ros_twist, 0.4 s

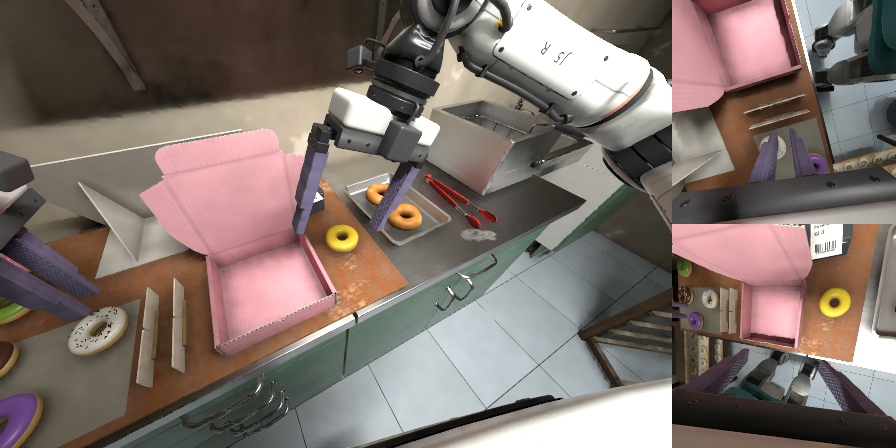R 387 -79 239, -7 34 -94, 18 -92 -34, 128. L 366 297 188, 0 0 -100, -100 -10 0, 22. Base. Head -12 45. Camera 150 -17 478, 69 -15 -70, -21 -98 0

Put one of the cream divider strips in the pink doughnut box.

right_twist: {linear: {x: 0.000, y: -0.003, z: 0.000}, angular: {x: 0.00, y: 0.00, z: 0.00}}
right_gripper: {position: 0.128}
left_twist: {linear: {x: 0.002, y: -0.001, z: -0.001}, angular: {x: 0.00, y: 0.00, z: 0.00}}
left_gripper: {position: 0.022}
cmd_vel: {linear: {x: 0.007, y: 0.000}, angular: {z: 0.108}}
head: {pan: 0.00, tilt: 0.00}
